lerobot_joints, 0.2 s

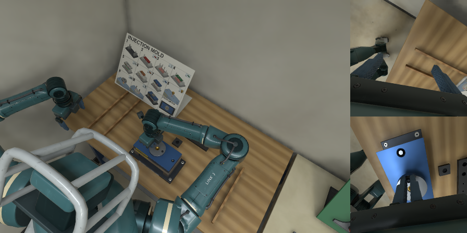R joints 105 32 -102 115 100 -81 17, 381 -84 132, 0 0 -100, 90 -44 -1, 8. L joints 94 64 -84 115 95 -98 -48, 406 281 164, 0 0 -100, 99 -16 0, 110. Torso joints 403. Base. Camera -19 -206 1042, 53 5 -85, 21 -97 7
{"right_j1.pos": 104.8, "right_j2.pos": 31.8, "right_j3.pos": -102.2, "right_j4.pos": 114.9, "right_j5.pos": 99.9, "right_j6.pos": -80.7, "right_j7.pos": 17.1, "right_grip.pos": 8, "left_j1.pos": 93.7, "left_j2.pos": 63.9, "left_j3.pos": -84.2, "left_j4.pos": 114.7, "left_j5.pos": 95.0, "left_j6.pos": -97.6, "left_j7.pos": -48.1, "left_grip.pos": 100, "t1.pos": 403.3, "forward.pos": 0.0, "left.pos": 0.0, "turn_left.pos": 0.0}

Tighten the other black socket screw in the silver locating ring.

{"right_j1.pos": 106.7, "right_j2.pos": 31.3, "right_j3.pos": -104.0, "right_j4.pos": 114.6, "right_j5.pos": 101.1, "right_j6.pos": -79.7, "right_j7.pos": 44.1, "right_grip.pos": 0, "left_j1.pos": 93.8, "left_j2.pos": 63.9, "left_j3.pos": -84.2, "left_j4.pos": 114.7, "left_j5.pos": 95.1, "left_j6.pos": -97.6, "left_j7.pos": -48.1, "left_grip.pos": 100, "t1.pos": 402.8, "forward.pos": 0.0, "left.pos": -0.1, "turn_left.pos": 0.0}
